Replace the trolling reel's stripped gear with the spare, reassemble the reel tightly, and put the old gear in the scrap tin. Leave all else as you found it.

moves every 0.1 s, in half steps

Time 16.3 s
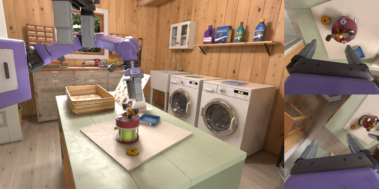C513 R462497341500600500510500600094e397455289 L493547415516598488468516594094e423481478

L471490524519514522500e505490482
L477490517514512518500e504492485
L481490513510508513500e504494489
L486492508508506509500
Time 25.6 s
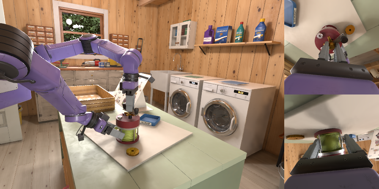C513 R475588419570556543448500585081e427502332 L487560418499600500492500400021e428488475

L502498499499346498500
L503498501500346500500
L503498501500346500500
L503498501500344500500e502516505
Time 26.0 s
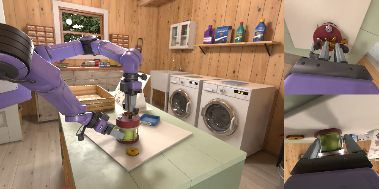C513 R475588419570556543448500585081e427502332 L487560418500600500562500421021e428489475

L503498501500344500500
L503498501500344500500
L501498502500346500500
L501498502500346500500
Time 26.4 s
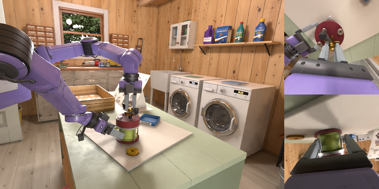C513 R475588419571556543448500585081e427502332 L487560418500600500600500506021e428491476

L501498502500346500500
L501498502500352500500
L501498502500392500500
L501498502500438500510
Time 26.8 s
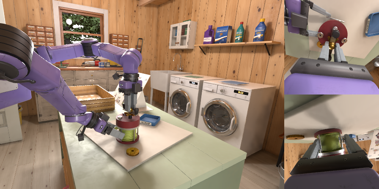C513 R475588419571556543448500585081e427502332 L487560418501600500570500572025e428492477

L500498500500476500509
hold
hold
hold
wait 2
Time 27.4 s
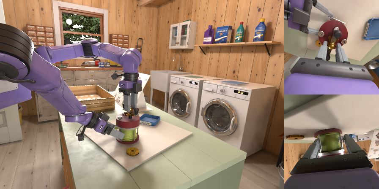C513 R475588419571556543448500585081e427502332 L487560418500600500565500576030e428493477

L498500501500548500500
L498502501500594500500
L498500501500632500500
L500500500500646500500
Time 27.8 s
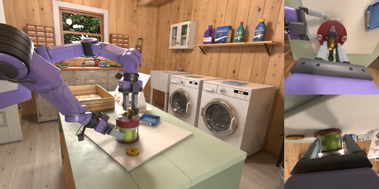C513 R475588419571556543448500585081e427502332 L487560418500600499589500546030e428492477

L502500499500650500500
L500500500502652499500
L500500500502654499500
L500500500502654499500
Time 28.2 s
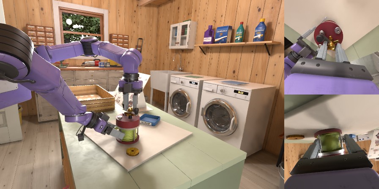C513 R475588419571556543448500585081e427502332 L487560418500600500593500464030e428490476

L500500500500652500500
L500498500500652500500
L500498500500652500500
L500500500500652500500
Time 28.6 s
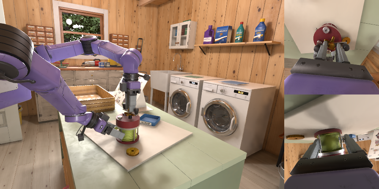C513 R475588419571556543448500585081e427502332 L487560418500600500535500406030e428489475

L500500500500652500500
L500500500500652500500
L500500500500652500500
L500500500500654500500
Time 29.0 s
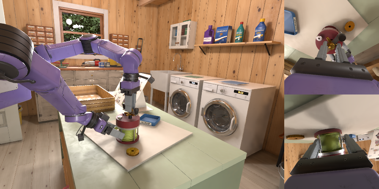C513 R475588419571556543448500585081e427502332 L487560418500600500454500411030e428488475

L500500500500654500500
L500500500500652500500
L500500500500652500500
L500500500500652500500
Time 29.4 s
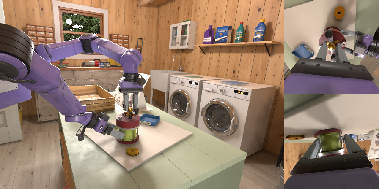C513 R475588419571556543448500585081e427502332 L487560418500600500403500476030e428487474

L500500500500652500500
L500498500500652500500
L500498500500652500500
L500498500500654500500
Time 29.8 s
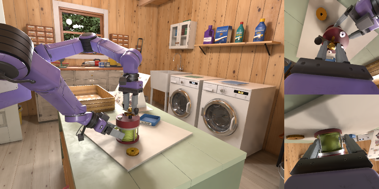C513 R475588419571556543448500585081e427502332 L487560418500600500418500557030e428486474

L500500500500654500500
L500500500500646500500
L500500500500606500500
L500500500500560500470
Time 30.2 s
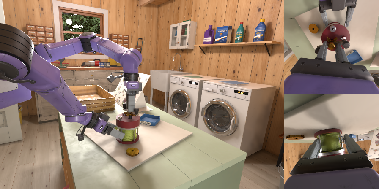C513 R475588419571556543448500585081e427502332 L487560418500600499483501599030e428486474

hold
hold
hold
L500500500500492500500
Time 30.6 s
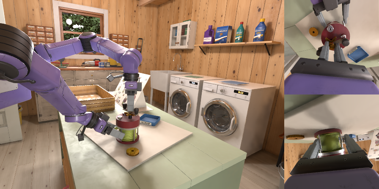C513 R475588419571556543448500585081e427502332 L487560418500600499493501600020e428485474

L500500500501452502500
L500500500501406502500
L500500500500370500500
L500500500500354500500
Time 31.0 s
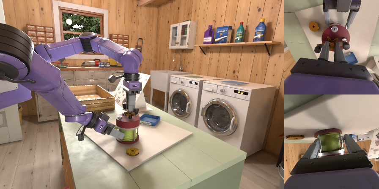C513 R475588419571556543448500585081e427502332 L487560418500600500455500589020e428486474

L500500500500350500500
L500500500500348500500
L500500500500348500500
L500500500500346500500
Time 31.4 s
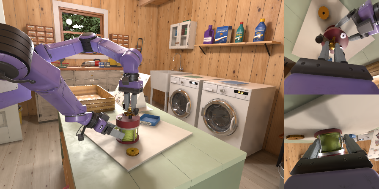C513 R475588419571556543448500585081e427502332 L487560418500600500407500537020e428486474

L500500500500346500500
L500500500500346500500
L500500500500348500500
L500500500500348500500
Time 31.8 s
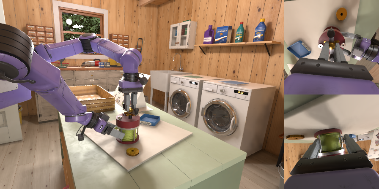C513 R475588419571556543448500585081e427502332 L487560418500600500411500454020e428487475

L500500500500346500500
L500500500500346500500
L500500500500346500500
L500500500500348500500e502512504
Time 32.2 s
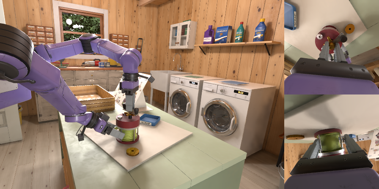C513 R475588419571556543448500585081e427502332 L487560418500600500486500401020e428487475

L500500500500348500500
L500500500500346500500
L500500500498346501500
L500500500498346501500
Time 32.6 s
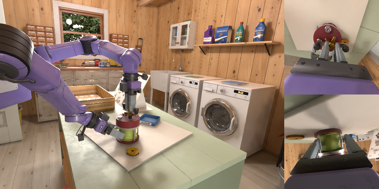C513 R475588419571556543448500585081e427502332 L487560418500600500565500424020e428489475

L501500502498348501500
L500500500500348500500
L500500500501348502500
L500500500501346502500
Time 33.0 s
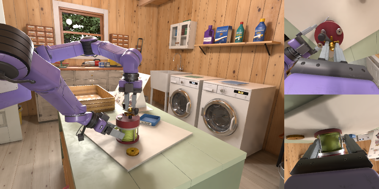C513 R475588419571556543448500585081e427502332 L487560418500600500600500498020e428490476

L500500500500346500500
L500500500500354500500
L500500500500394500500
L500500500500440500510
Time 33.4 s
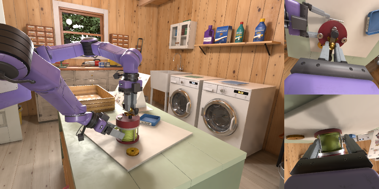C513 R475588419571556543448500585081e427502332 L487560418500600500572500570019e428492476

hold
hold
hold
hold
hold
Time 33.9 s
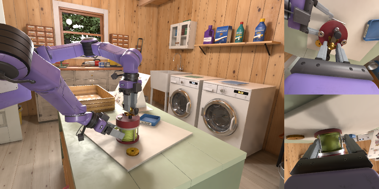C513 R475588419571556543448500585081e427502332 L487560418500600500564500577029e428492476

L500500500500546500500
L502500499500594500500
L501498497500632500500
L501498497500648500500
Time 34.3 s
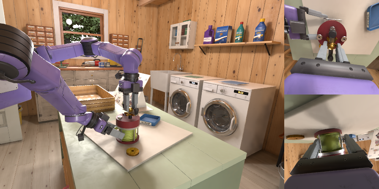C513 R475588419571556543448500585081e427502332 L487560418500600500588500547029e428491476

L499500498500652500500
L500500500500652500500
L498500501500652500500
L500498500500652500500
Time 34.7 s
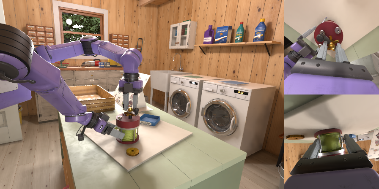C513 R475588419571556543448500585081e427502332 L487560418500600500594500466029e428490475

L500500500500652500500
L500500500500652500500
L500500500500652500500
L500500500500652500500
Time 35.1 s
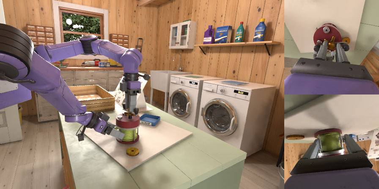C513 R475588419571556543448500585081e427502332 L487560418500600500537500407029e428488475

L500500500500652500500
L500500500500652500500
L500500500500654500500
L500500500500654500500
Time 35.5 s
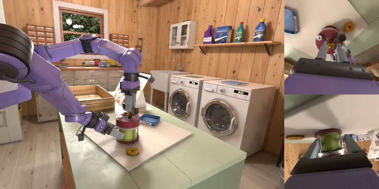C513 R475588419571556543448500585081e427502332 L487560418500600500455500411029e428487474

L500500500498654501500
L500500500498652501500
L500500500500652500500
L500498500500652500500
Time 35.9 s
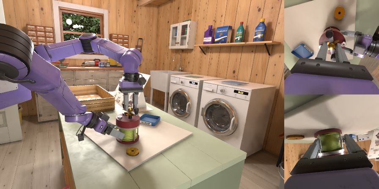C513 R475588419571556543448500585081e427502332 L487560418500600500403500475029e428487474

L499498498500652500500
L500498500500652500500
L500500500500652500500
L500500500500652500500
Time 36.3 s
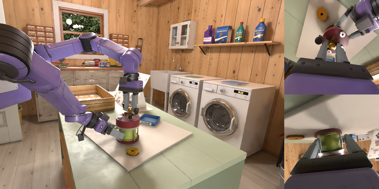C513 R475588419571556543448500585081e427502332 L487560418500600500417500555029e428486474

L500500500500652500500
L500500500500646500500
L500500500500606500500
L500500500500560500470
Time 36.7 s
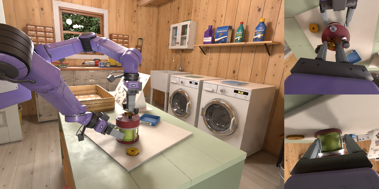C513 R475588419571556543448500585081e427502332 L487560418500600500474500597029e428485474

hold
hold
hold
L500500500500492500500
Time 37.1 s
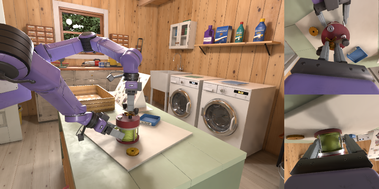C513 R475588419571556543448500585081e427502332 L487560418500600500491500600020e428485474

L500500500500454500500
L500500500500408500500
L500500500500372500500
L500500500500354500500
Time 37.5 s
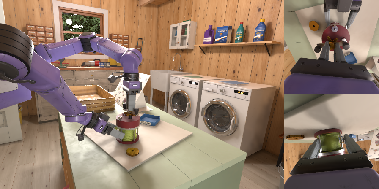C513 R475588419571556543448500585081e427502332 L487560418500600500454500589020e428485474

L500500500500350500500
L500500500500348500500
L500500500500348500500
L499500498500348500500
